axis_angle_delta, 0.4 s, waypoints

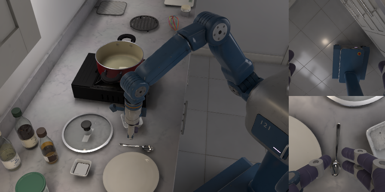R 571 -311 88, 6 -2 -100, -66 -75 -3, 15, tips 0 -17 146, 12 15 147, -12 15 147. L 547 225 238, 0 0 -100, 0 -100 0, 126, tips 0 75 145, 12 -74 147, -12 -74 147. Camera 912 268 935, -40 -59 -70, -83 56 0

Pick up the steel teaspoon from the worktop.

right position: -0.1 0.8 -1.5; rotation: 0.06 0.16 -0.99 7.3; gripper: 1.5; thumb: 0.0 0.0 0.0; index: 0.0 0.0 0.0; middle: 0.0 0.0 0.0
left position: 0.1 0.0 0.0; rotation: -0.28 -0.96 0.01 0.1
